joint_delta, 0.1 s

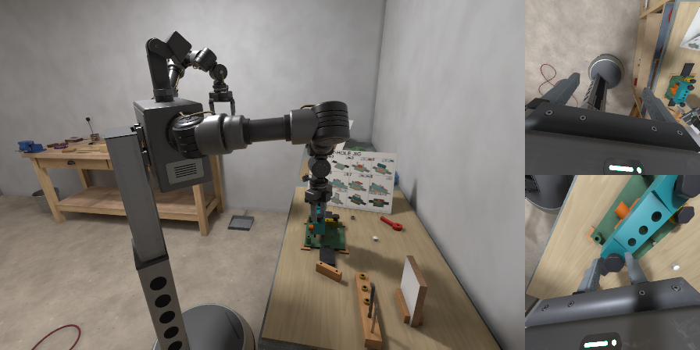R joints 98 40 -124 105 -62 -2 -127, 492 -324 150, 1 -2 -100, 98 18 0, 43. L joints 149 41 -112 133 -73 44 -144, 359 260 488, 1 0 -100, 57 -82 0, 110. Torso joints 888. Base. Camera -112 -998 691, 44 82 -37, 87 -49 -5

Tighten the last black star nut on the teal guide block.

R504499493503506499411460 B500500500
